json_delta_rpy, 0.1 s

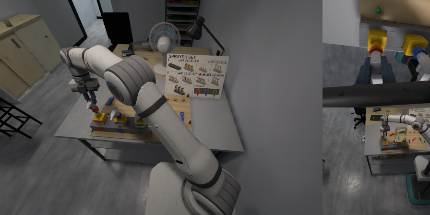R 387 559 1003, -21 -1 -98, 23 -97 -4, 17. Base. Camera -1 158 1489, 62 7 -78, 11 -99 0

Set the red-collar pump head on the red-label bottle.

{"arm": {"position": {"x": -0.6, "y": 0.3, "z": -3.8}, "rotation": {"roll": -0.5, "pitch": 0.0, "yaw": 0.0}, "grip": 0.00}}
